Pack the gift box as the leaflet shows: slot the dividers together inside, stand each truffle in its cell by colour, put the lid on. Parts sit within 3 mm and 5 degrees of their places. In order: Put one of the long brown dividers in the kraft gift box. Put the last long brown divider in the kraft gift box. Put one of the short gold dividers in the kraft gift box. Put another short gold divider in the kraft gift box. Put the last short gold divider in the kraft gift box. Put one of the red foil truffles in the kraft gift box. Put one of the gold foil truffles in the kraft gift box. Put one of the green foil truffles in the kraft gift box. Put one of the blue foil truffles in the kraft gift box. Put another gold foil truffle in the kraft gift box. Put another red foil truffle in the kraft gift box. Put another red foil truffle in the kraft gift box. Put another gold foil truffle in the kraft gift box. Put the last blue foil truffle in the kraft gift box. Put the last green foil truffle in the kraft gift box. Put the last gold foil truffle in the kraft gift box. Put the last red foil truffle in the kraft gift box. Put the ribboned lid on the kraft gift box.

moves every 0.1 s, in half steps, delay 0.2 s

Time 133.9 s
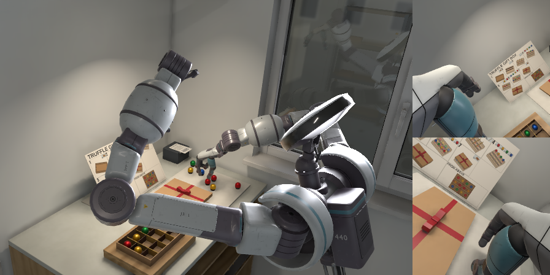C524 R522755698500600503414498551015t522533653i523583655m508554592e652660681 L467635572500600500577500436119t521514652i530370654m506370654e454652473

R514512530
R504500515
hold
hold
hold
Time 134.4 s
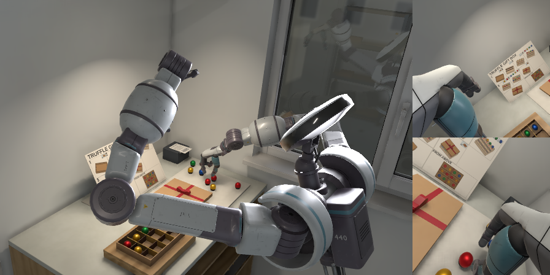C524 R527758708500600503415498552015t522533653i523583655m508554592e656664680 L467634572500600500577500436119t521514652i530370654m506370654e454653473

R498512491t499497500i499502499
R497524484t500495500i499504499
R497534484503500500500
R498536491
R499534496
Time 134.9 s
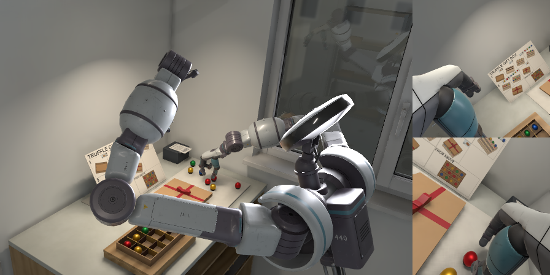C524 R527761706500600504415498552020t521530653i523586654m508554593e656665681 L467635572500600500577500436119t521514652i530370654m506370654e454653473

R500526500
R500514500
hold
R502500499
hold
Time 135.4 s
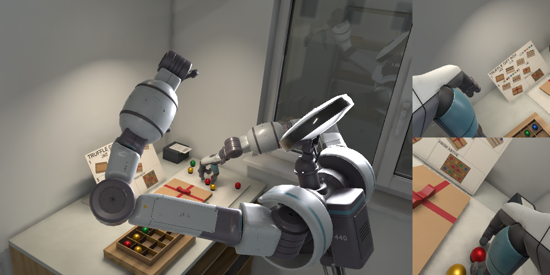C524 R526768705500600505415497552022t522528653i522587654m508554593e654668681 L467635572500600500577500436119t521514652i530370654m506370654e454653473

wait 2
Rt500504500i500498500
Rt500506500i500496500
hold
Rt500504500i501496500
Rt500504500i501496500
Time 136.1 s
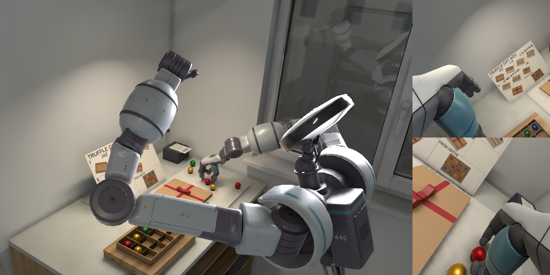C524 R526768705500600505415497552018t522531653i523586654m508554592e654669681 L467635572500600500577500436119t521514652i530370654m506370654e454653473

hold
Rt500501500i500499500
Rt500503499i500497499m501500497
Rm501500496
Rt500505499i500495499
R500488500m500500496
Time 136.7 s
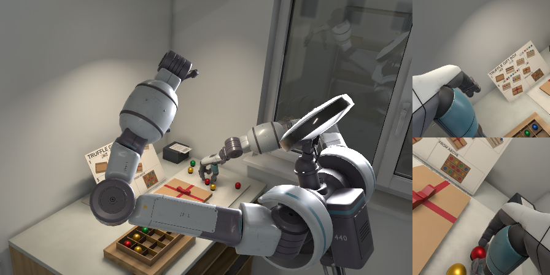C524 R526768705500600505415497552013t522535653i523583655m508554592e654669681 L467635572500600500577500436119t521514652i530370654m506370654e454653473

R500466500m500500496
R495442491m500500496e506474498
R488426476500496500500m500500497
R478432451500492500500
R466456424499486498500
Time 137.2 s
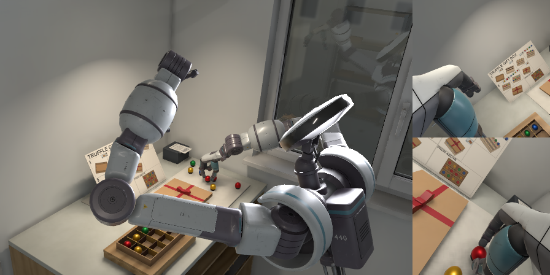C524 R526761705500600505415497552012t521535653i523582655m509554585e656666681 L467635572500600500577500436119t521514652i530370654m506370654e454653473

R456478405499484498500e464486503
R452490397500482500500e457488504
R454496396500482500500e451490504
R454496396500482500500e444490501
R454494396497482500500e444490501
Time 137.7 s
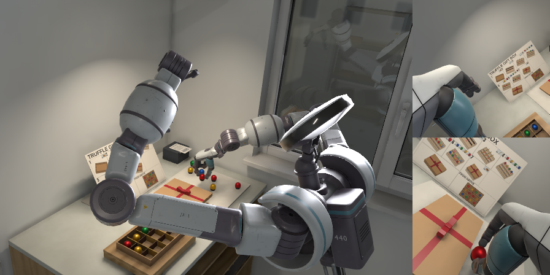C524 R517751685499600505409497542012t521536653i523582655m509554584e650661681 L467635572500600500577500436119t521514652i530370654m506370654e454653473

R454492396497482500500e438490499
R458502395499482498500e435500499
R451490396501482502500e432492496
R454496396500482500500e428492494
R455496395498482501500e426494491
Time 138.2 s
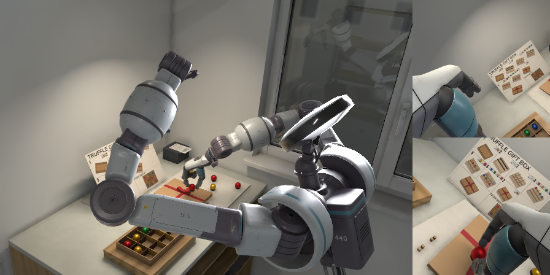C524 R505749658499600504404498527012t521536653i523582655m509554584e635659681 L467634572500600500577500436119t521514652i530370654m506370654e454653473

R454494396498482501500
R454494396498482501500
R454496396498482501500
R455494397500482500500e417492477
R455494397500482500500e412488471
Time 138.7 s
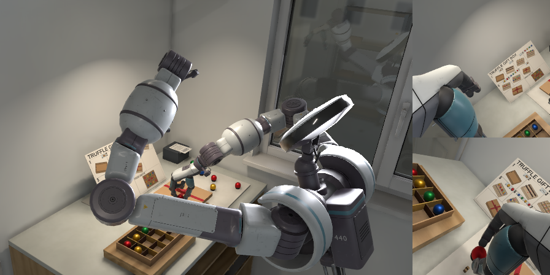C524 R492748631498600504401497511012t521536653i523582655m509554584e615658679 L467634572500600500577500436119t521514652i530370654m506370654e454653473

R454494396500482500500e412490468
R455498395497482500500e413502466
R454494396498482501500e416500463
R455496397498484501500e419500460
R455496397498484501500e416500455
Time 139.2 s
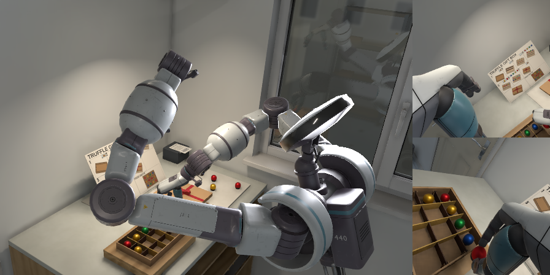C524 R480747604498600504400498495012t521536653i523582655m509554584e593656672 L467635572500600500577500436119t521514652i530370654m506370654e454653473

R455502400498486501500
R458514405500488500500
R464516424
R477518446
R489512470
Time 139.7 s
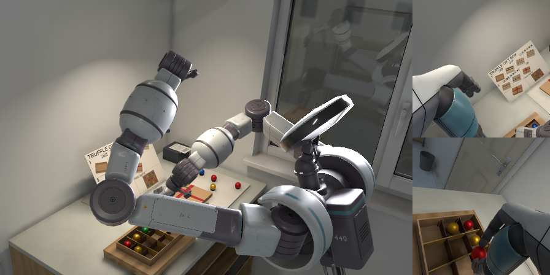C524 R468747578497600503402498482012t521536653i523582655m509554584e571657660 L467634572500600500577500436119t521514652i530370654m506370654e454653473

R496504488
R499500498
hold
hold
R498514501498498501500
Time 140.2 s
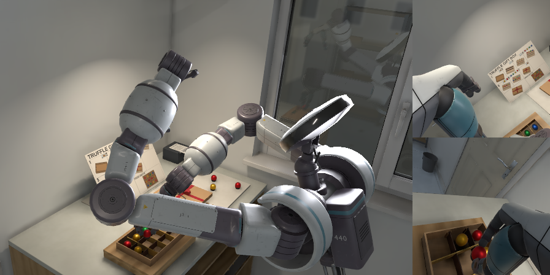C524 R464750570497600503402498481012t521536653i523582655m509554584e564660655 L467634572500600500577500436119t521514652i530370654m506370654e454653473

R497530503498496501500
R498538504
R500534503
R501528502e495514497
R502524499
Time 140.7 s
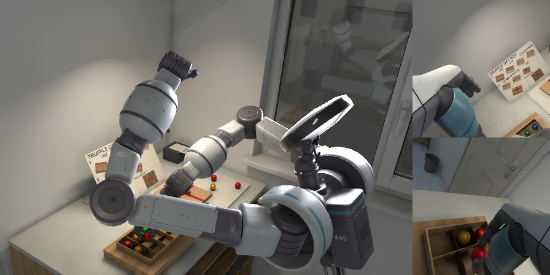C524 R464755570497600502402497479012t521536653i523582655m509554584e564664656 L467635572500600500577500436119t521514652i530370654m506370654e454653473

R499512498
hold
R500500500
hold
Rt501503499i500497499
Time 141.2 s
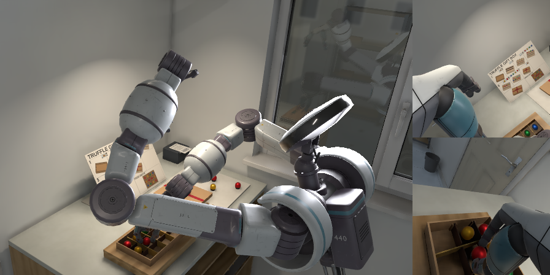C524 R464760570497600502402497479012t521536653i523582655m509554584e564666655 L467634572500600500577500436119t521514652i530370654m506370654e454653474

Rt500501500i500499500
Rt500499500i500501500
hold
hold
hold
Rm500500501
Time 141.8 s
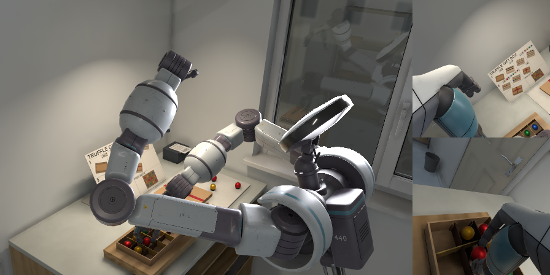C524 R464760570497600502402497479014t521534653i523583655m509554584e564666656 L467635572500600500577500436119t521514652i530370654m506370654e454653473

Ri500501500m500500506
Rt500503500i500497500m499500509
R500500503i500496500
R500500503502500499500
R500500503502502499500t500502500
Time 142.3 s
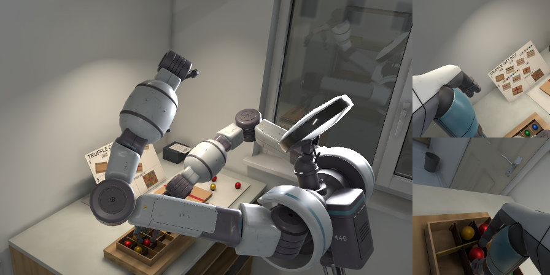C524 R464760570497600502402497479012t521536653i523582655m509554591e564666656 L467635572500600500577500436119t521514652i530370654m506370654e454653473

R500500500t501506499i501495499m500500498
Rt500501500i500499500m500500501
Rt500503499i500496499m500500499
Rt500504499i501495499m500500497
Rt500504499m500500497
R500500500t500501500i500499500m500500499
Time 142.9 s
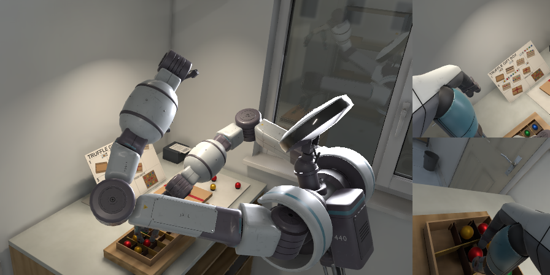C524 R464760571497600503402498480007t522539653i523578654m508554592e563666655 L467635572500600500577500436119t521514652i530370654m506370654e454653473

R500498500t500499500i499502500m500500502
R500494500
R500490500t500498500i500502500m500500502
R500492500t500496500i499503500
R500496500t500495500i500503500m500500501
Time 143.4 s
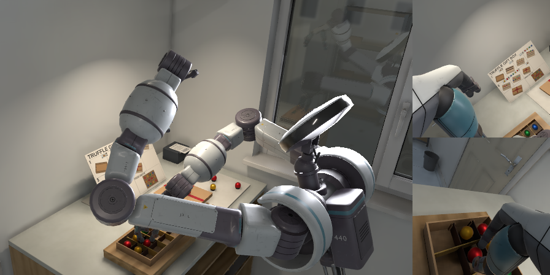C524 R464759571497600503402498480008t522539653i523579654m508554591e563666655 L467635572500600500577500436119t521514652i530370654m506370654e454653473

Rm500500501
Ri500502500
hold
R499502498
R500506497
R500508497
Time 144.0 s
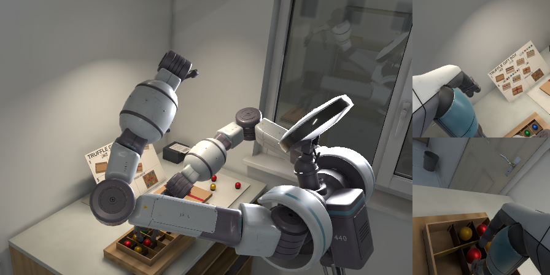C524 R464758571497600503402498480014t521534653i523582654m508554593e564665655 L467635572500600500577500436119t521514652i530370654m506370654e454653473

R500508497
hold
hold
hold
Rt500501500
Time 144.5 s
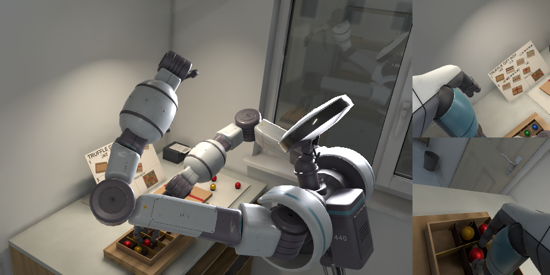C524 R464760570497600503402498480014t521534653i523582654m508554593e563666655 L467635572500600500577500436119t521514652i530370654m506370654e454653473

Rt500504500i500497500
hold
Rt500504500i500497500
Rt500503500i500497500
Rt500503500i500497500
Rt500503500i500497500
Rt500499500i500501500
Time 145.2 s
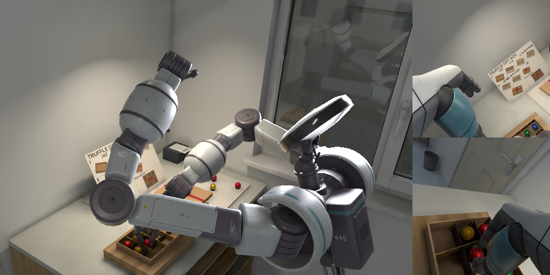C524 R464760570497600503402498480008t522539653i523579655m508554593e563666655 L467635572500600500577500436119t521514652i530370654m506370654e454653474

Rt500499500i500499500m500500499
Rt500501500i500498500m500500498
R500500503m500500497
hold
R501502504
Rt500502499m500500499
Ri500498499
Rt500502500
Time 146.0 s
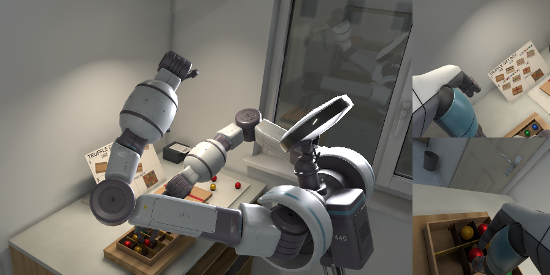C524 R464760571497600503402498480007t522539653i523578655m508554590e563666655 L467634572500600500577500436119t521514652i530370654m506370654e454653473

hold
R500500500t500501500i500499500
R500498500
R500496500t500499499i500501500
R500492500
R500490500t500498500i500502500
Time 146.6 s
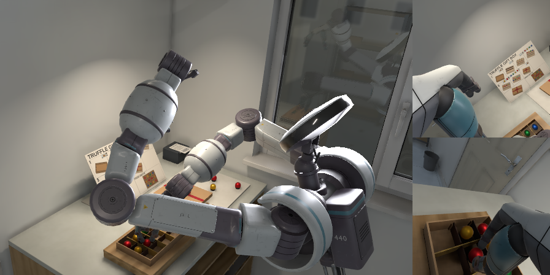C524 R464759571497600503402498480006t522539653i523578655m508554589e563666655 L467635572500600500577500436119t521514652i530370654m506370654e454653473

Rt500496500i499504500m500500501
Rt500495500i499504500m500500502
Rt500496500m500500503
Ri500502500
R500496500t500499501
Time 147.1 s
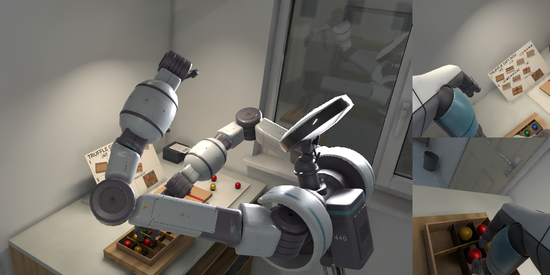C524 R464758571497600503402498480013t521535653i523581655m508554591e564665656 L467634572500600500577500436119t521514652i530370654m506370654e454653473

R501478504m500500501
R507460515
R521458545500506500500
R535470575500512500500
R543488594499514498500e576482549
R547498601499514498500e579488546
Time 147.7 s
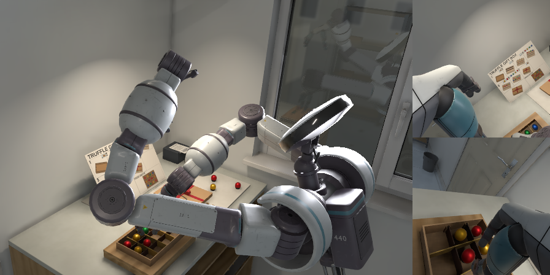C524 R466752575497600503402497481015t521533654i523583655m509554593e568661658 L467635572500600500577500436119t521514652i530370654m506370654e454653473

R547502601500514500500e585496547
R545506600500514500500e584502543
R545504600502514499500e583498538
R547504601502514499500e581498532
R548506600500514497500e585498531
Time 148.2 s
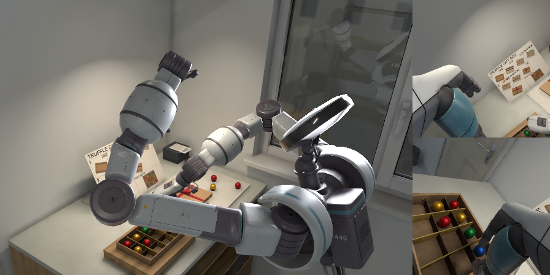C524 R478750600497600503400497494015t521533654i523583655m509554593e589659670 L467635572500600500577500436119t521514652i530370654m506370654e454653473

R547502601500516500500e583500525
R547502601500516500500e583502523
R548504600500514500500e582502518
R547502601502514499500
R545504600502514499500
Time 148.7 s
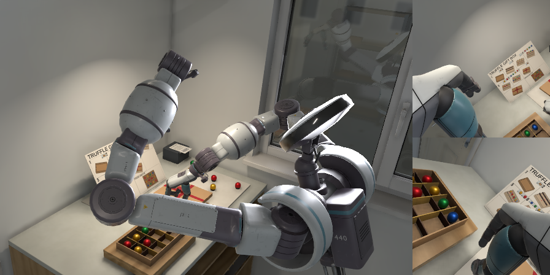C524 R491751626497600503400497507015t521533654i523583655m509554593e612659678 L467635572500600500577500436119t521514652i530370654m506370654e454653473

R547508599499514498500
R547504601500516500500e576502508
R547502601500516500500e571500504
R547504601502514499500e567502502
R544500601502514499500e565500501
